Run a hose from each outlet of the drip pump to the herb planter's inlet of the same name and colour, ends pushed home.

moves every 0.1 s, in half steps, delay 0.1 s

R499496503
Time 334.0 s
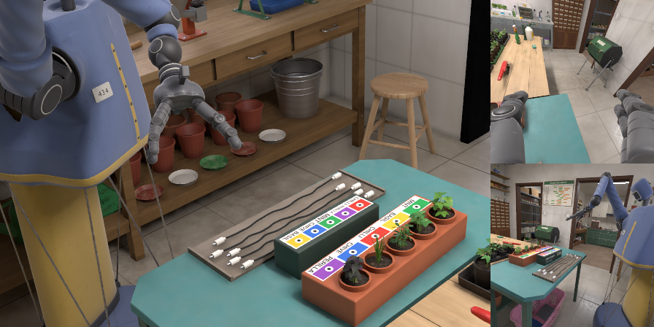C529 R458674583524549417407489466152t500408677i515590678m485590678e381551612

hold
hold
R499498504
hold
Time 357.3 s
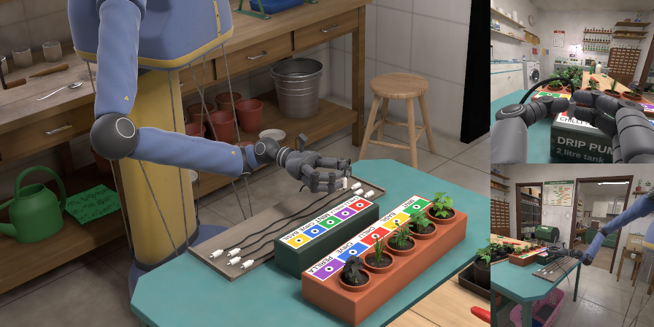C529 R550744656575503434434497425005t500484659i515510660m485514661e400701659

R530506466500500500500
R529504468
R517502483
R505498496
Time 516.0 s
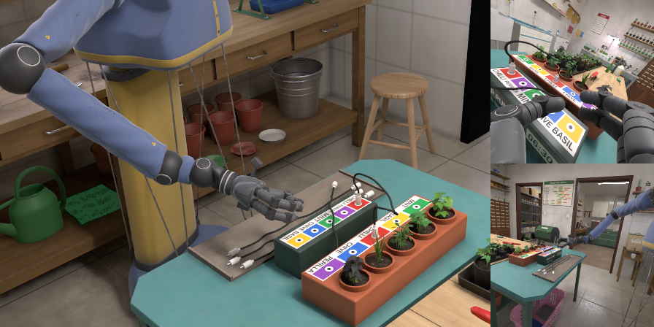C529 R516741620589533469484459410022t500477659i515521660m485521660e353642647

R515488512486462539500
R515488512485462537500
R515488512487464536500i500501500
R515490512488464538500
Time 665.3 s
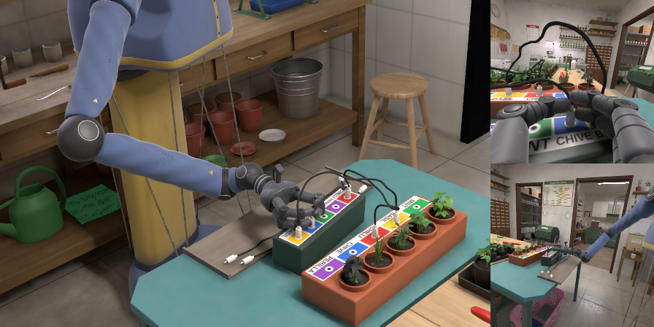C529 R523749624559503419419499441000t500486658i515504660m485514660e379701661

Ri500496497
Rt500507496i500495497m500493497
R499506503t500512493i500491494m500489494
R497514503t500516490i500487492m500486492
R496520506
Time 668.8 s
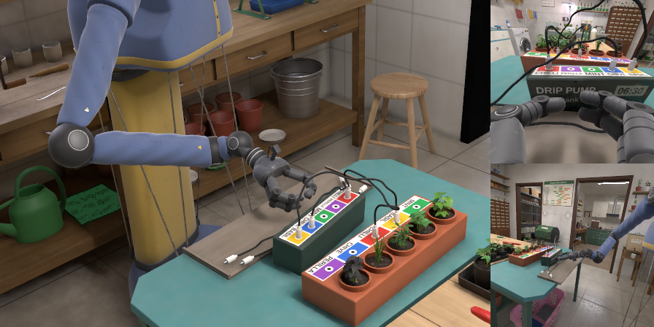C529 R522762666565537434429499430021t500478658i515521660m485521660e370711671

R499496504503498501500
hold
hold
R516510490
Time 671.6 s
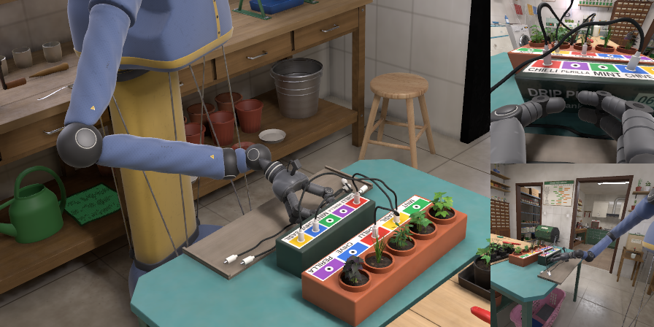C529 R534768654566538435429500429020t500477659i515518658m485521660e376709668

Ri500510507
Ri500510506
hold
Ri500510505
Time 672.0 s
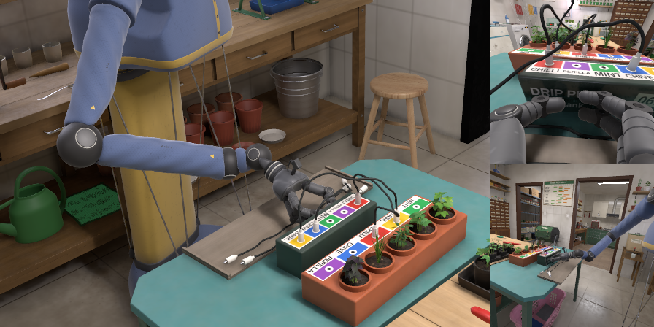C529 R534768653566538435430500429021t500477659i515520660m485521660e376709667

hold
Ri500510505
hold
Ri500510504
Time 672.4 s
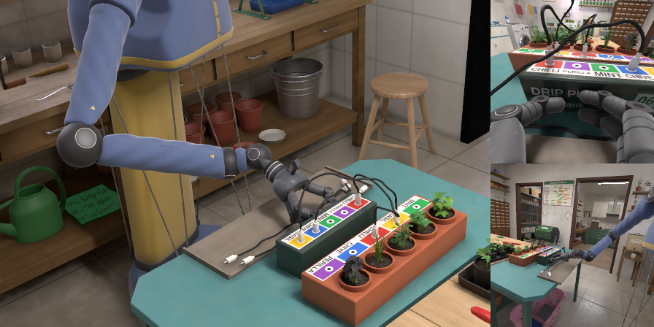C529 R534767653566538435430500429021t500477659i515521661m485521660e376709667

hold
hold
Ri500507503
R491492510499496504500
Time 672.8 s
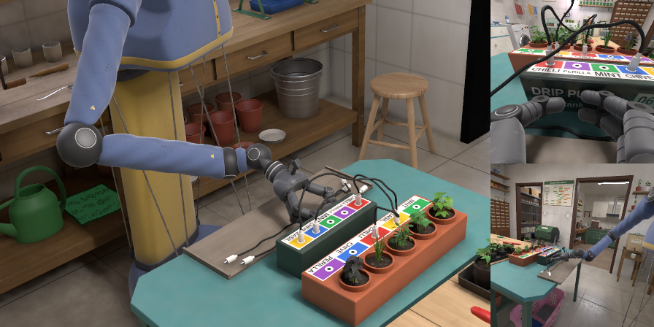C529 R534767653566538435430500429022t500477659i515523661m485521660e376708667

R468482535498486511500i500506502
R450474558498476520500i500499499e443426465
R442468565496468525500i500494497e438402456
R450468558495464529500i500493497
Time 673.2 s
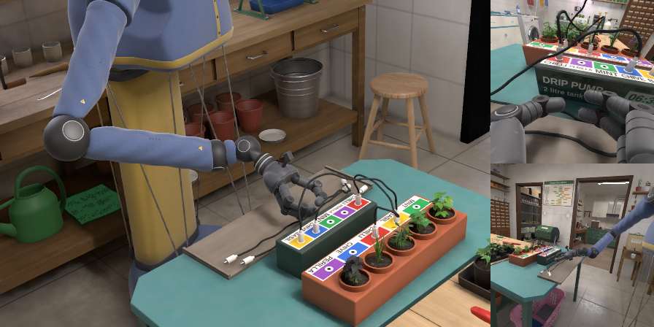C529 R524763664570546446445487417023t500477659i515525662m485521660e367696662

R461476546496462531500
R472480533499460532500
R475482526499460534500i500499499
R476484521497460535500
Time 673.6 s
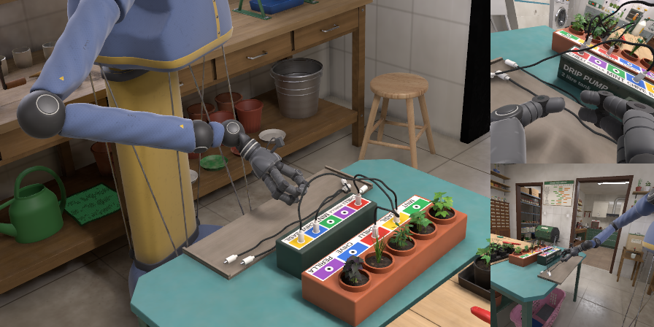C529 R518759671570562464474475407021t500477659i515521660m485521660e359675654

R476484521497458535500
R476482521498456537500
R476482523497456539500
R478482523498456541500
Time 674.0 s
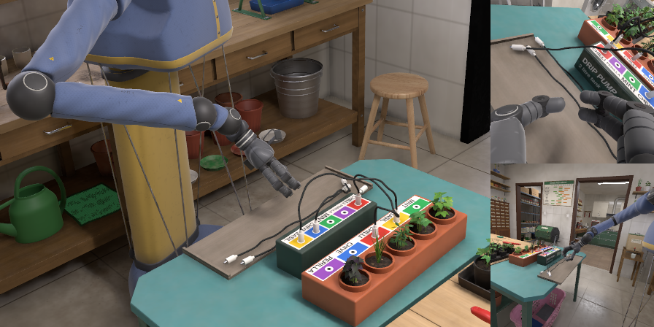C529 R513757675562576480506469405021t500477659i515521660m485521660e360663649

R479482524498454541500
R477482525496452544500e566490477
R477482525494452542500
R480484528493452541500
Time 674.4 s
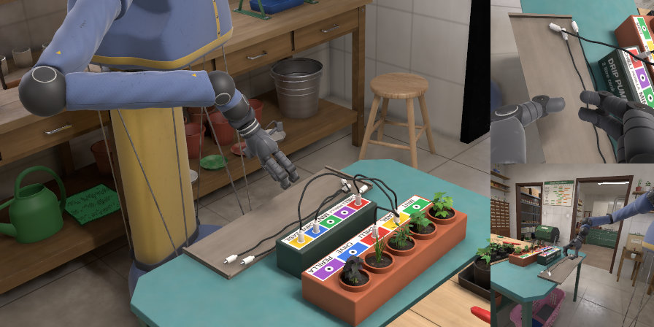C529 R507754681539592496551474418021t500477659i515521660m485521660e371661645

R483490531490452538500
R487496534484450533500
R489504540482448528500
R494510544480448522500e583500490
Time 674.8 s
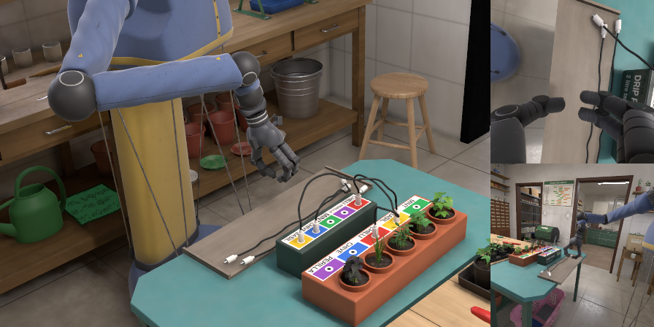C529 R504755687522597497579480441021t500477659i515521660m485521660e389665643

R497516546478448516500e582474486
R497518546476446511500e578460487
R498522547475444509500e580462491
R498522547475444509500e584460492
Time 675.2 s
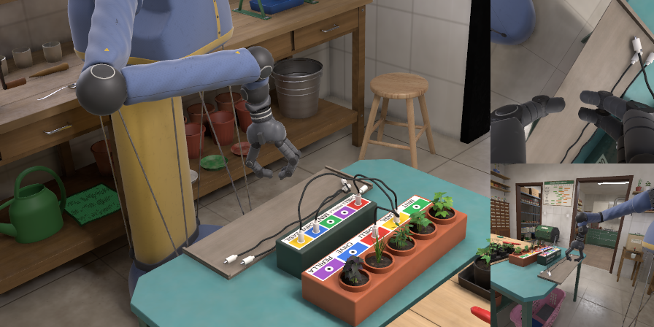C529 R503759696517598487596480481021t500477659i515521660m485521660e407659640

R498522547475446509500e589458494
R496522548477446508500e591454500
R496522548477446508500e599452505
R495522546477446508500e607452513
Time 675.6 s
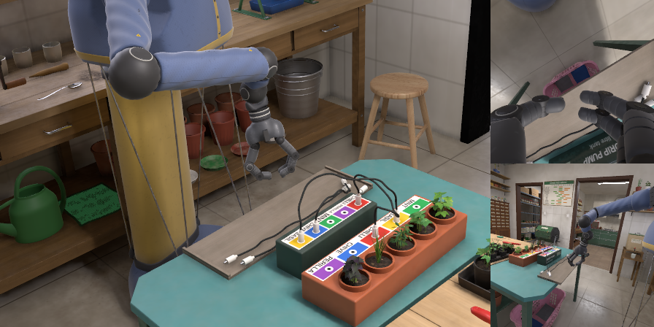C529 R503765706520595477596486525021t500477659i515521660m485521660e429649641

R496526542475446509500e595480517
R497538535477448506500e562518520
R499550526480454505500e526542514
R501556510485466501500
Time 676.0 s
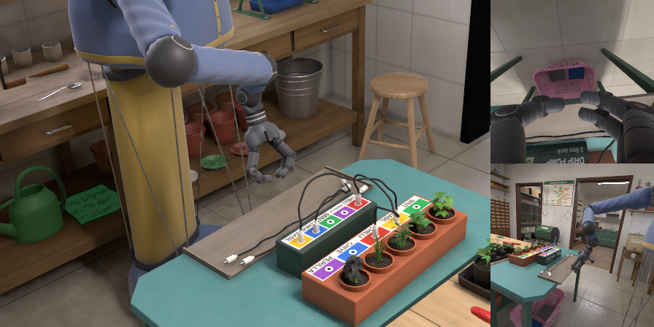C529 R503773712525592470580498561021t500477659i515521660m485521660e445650645

R507548495491480499500e451550494
R512528485497490499500
R516508484
R517498483
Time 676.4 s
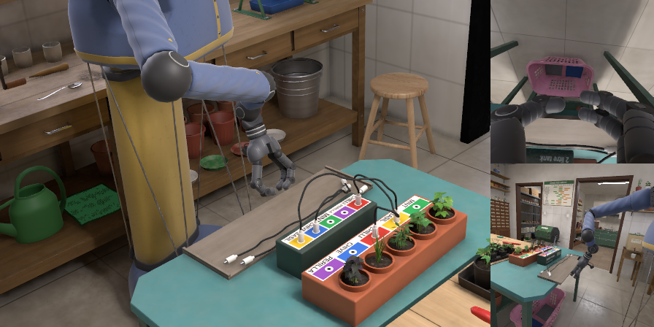C529 R505781709529591469573500569021t500477659i515521660m485521660e439656644

R517496483500500500500
R519496483
R516496484
hold
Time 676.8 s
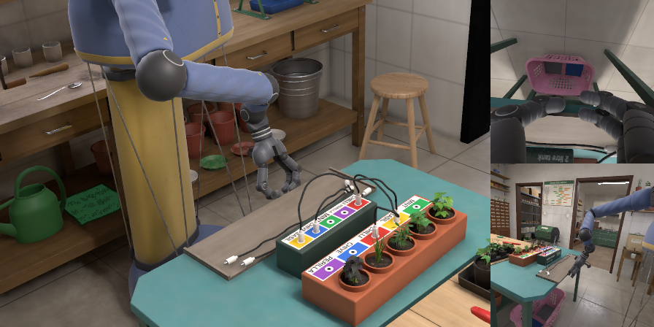C529 R509781705528591469573501569022t500477659i515521660m485522660e437655644

hold
Rm500499500
hold
hold
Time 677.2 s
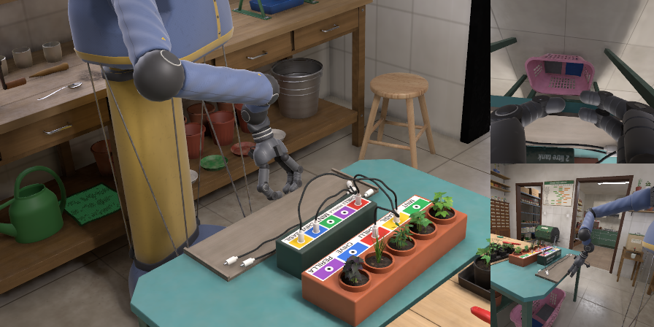C529 R509781705529591469573500568021t500477659i515521660m485521660e436655643

R492470513t500499500i500501500m500501500
R488444521m500502500e511470494
R512434521507508502500e527456499
R543438514513516506500i500501500
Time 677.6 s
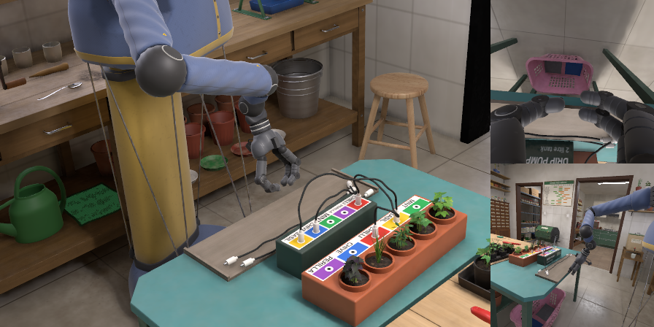C529 R509772708528591471574498567023t500476659i515522660m485522660e440650643

R570444507518522509500
R584450504522526509500
R588450503524528508500e531460504
R588452503524526507500e544438510
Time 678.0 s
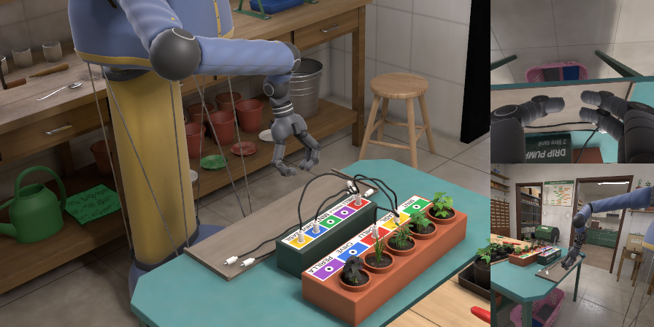C529 R525761709518597481585494552024t500476659i515523660m485523660e449641645

R587460501522524507500e541448509
R587472499522524507500e534478511
R579492495519520506500e527502512
R574508493514516504500e527512512
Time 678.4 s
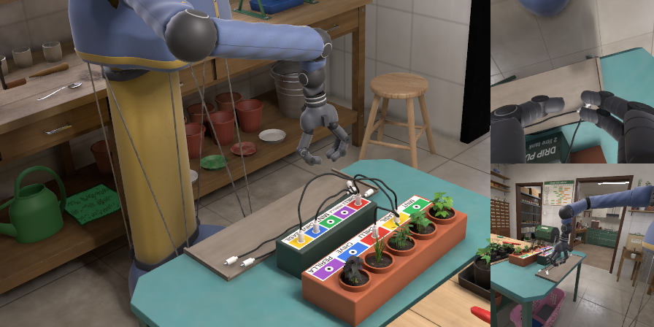C529 R546756708510599495594492533024t500476659i515523660m485523660e459634648

R566522494511514502500
R559524494509510501500
R535514496504506501500
R511504500
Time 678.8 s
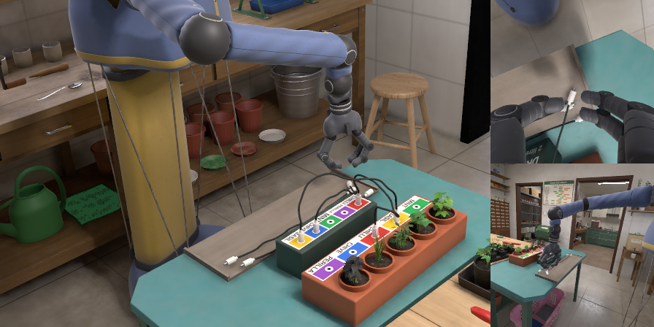C529 R556761707508600500596493527024t500476659i515523660m485523660e465638651

hold
hold
R497516499
R498538494
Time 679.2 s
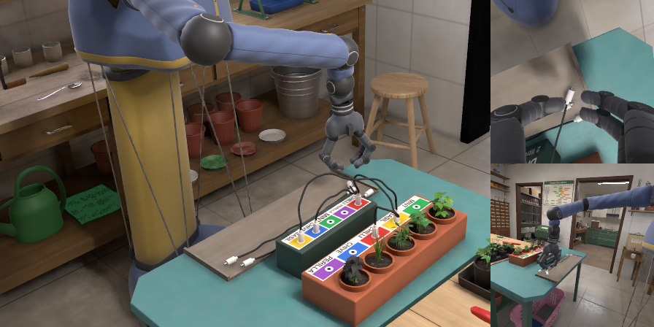C529 R556762706508600500596492527024t500476659i515523660m485523660e465639651

R500544494
R500538494499502498500e499522503
R499530498
R496522501
